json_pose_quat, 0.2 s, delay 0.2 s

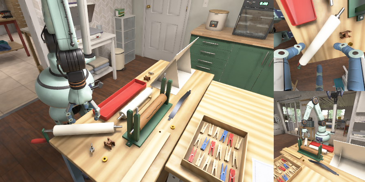R 307 -151 123, 0 0 -100, 71 -70 0, 88, tips 0 -52 147, 45 26 147, -45 26 147. Base. Camera 754 -429 598, -45 68 -58, 83 56 2
{"arm": {"position": [0.307, -0.151, 0.123], "rotation": [0.001, 0.923, 0.385, 0.000], "gripper": 0.088, "thumb": [0.000, -0.052, 0.147], "index": [0.045, 0.026, 0.147], "middle": [-0.045, 0.026, 0.147]}, "base": [0.000, 0.000, 0.000]}

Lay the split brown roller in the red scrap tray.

{"arm": {"position": [0.361, -0.088, 0.174], "rotation": [-0.001, 0.869, 0.495, -0.001], "thumb": [0.000, -0.053, 0.147], "index": [0.045, 0.027, 0.147], "middle": [-0.045, 0.025, 0.147]}}
